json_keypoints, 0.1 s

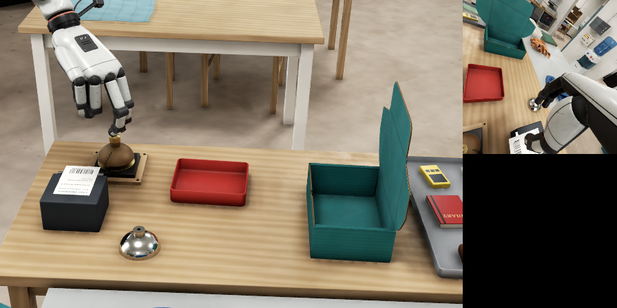R 527 38 216, 0 -1 -100, 77 -64 1, 73, tips 22 18 177, 34 110 178, 9 115 178, -14 57 94, -30 56 85. Base. Camera 864 -1222 887, -5 86 -51, 100 7 3
{"arm": {"points": [527.3, 38.7, 335.8, 491.7, 67.4, 215.5, 563.1, 7.6, 216.2], "thumb": [21.6, 17.9, 176.6], "index": [33.8, 109.9, 178.1], "middle": [8.6, 114.8, 178.0], "ring": [-13.7, 57.0, 94.1], "little": [-30.1, 55.7, 84.8]}, "base": [0.0, 0.0, 0.000]}

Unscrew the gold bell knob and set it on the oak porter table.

{"arm": {"points": [525.6, 79.9, 326.0, 504.6, 110.8, 206.1, 544.3, 48.2, 205.9], "thumb": [21.6, 27.4, 176.6], "index": [33.8, 98.0, 178.1], "middle": [8.7, 102.8, 178.0], "little": [-29.8, 55.8, 84.7]}, "base": [0.0, -0.1, 0.000]}
